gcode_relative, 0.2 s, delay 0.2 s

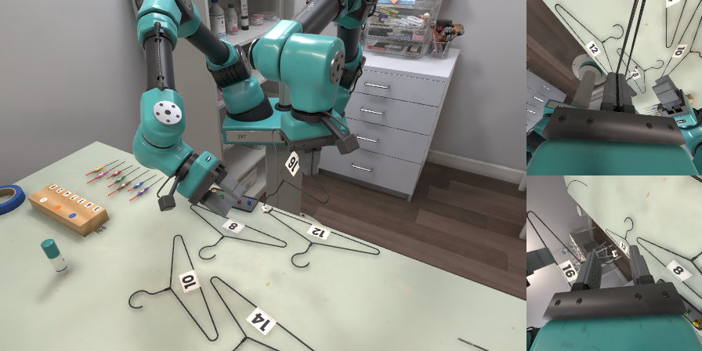R 747 -108 965, 23 79 -57, 1 -58 -81, 45. L 745 46 1057, 1 0 -100, 34 -94 0, 2. Camera 1274 3 1409, -81 -6 -58, -6 100 -2

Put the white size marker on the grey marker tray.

T1 G91 G1 X-3.8 Y20.2 Z-11.8 A2.2 B-2.5 C1.0 S19.5
T2 G91 G1 X0.0 Y0.0 Z0.0 A0.0 B0.0 C0.0 S0.0
